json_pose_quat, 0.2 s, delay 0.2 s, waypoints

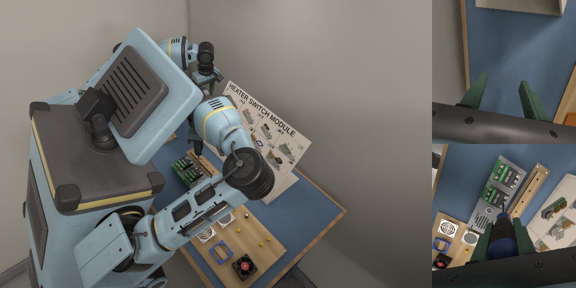R 388 8 203, 0 1 -100, 64 77 1, 29. L 599 316 126, 1 0 -100, -100 0 -1, 51. Base. Camera 80 -553 973, 36 53 -76, 85 -53 4
{"right": {"position": [0.388, 0.008, 0.203], "rotation": [0.000, 0.340, 0.940, 0.004], "gripper": 0.029}, "left": {"position": [0.599, 0.316, 0.126], "rotation": [0.001, -0.705, 0.709, -0.003], "gripper": 0.051}, "base": [0.000, 0.000, 0.000]}

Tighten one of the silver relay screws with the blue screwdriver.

{"right": {"position": [0.388, 0.006, 0.199], "rotation": [0.000, 0.714, 0.700, 0.005], "gripper": 0.000}, "left": {"position": [0.600, 0.317, 0.126]}, "base": [0.001, 0.001, 0.000]}
